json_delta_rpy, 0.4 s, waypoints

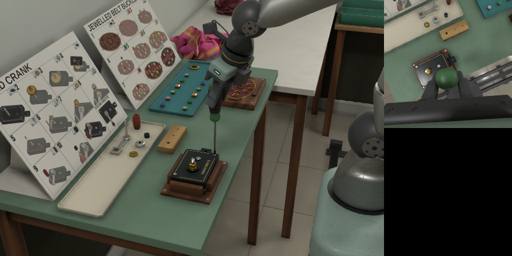R 401 20 210, 34 -12 -93, -33 -94 0, 33. Camera 129 976 729, 28 -81 -52, -95 -32 -1

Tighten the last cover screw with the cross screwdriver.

{"arm": {"position": {"x": -0.2, "y": -0.2, "z": -2.0}, "rotation": {"roll": 0.5, "pitch": 0.5, "yaw": -2.6}, "grip": 0.21}}
